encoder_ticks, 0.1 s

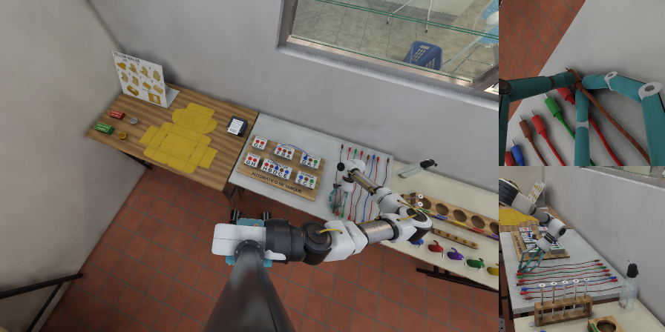R joints 63 79 -95 100 100 -96 29, 222 -513 18, -67 11 -73, 72 -13 -68, 7, tips 0 -16 200, 6 3 200, -6 4 200. Torso joints 408. Base. Camera 41 -8 1106, 36 3 -93, 8 -100 -1
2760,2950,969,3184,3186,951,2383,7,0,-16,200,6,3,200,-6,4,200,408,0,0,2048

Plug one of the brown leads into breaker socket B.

2760,2951,969,3185,3186,952,2383,0,0,-10,198,5,0,199,-4,-1,199,408,0,0,2048
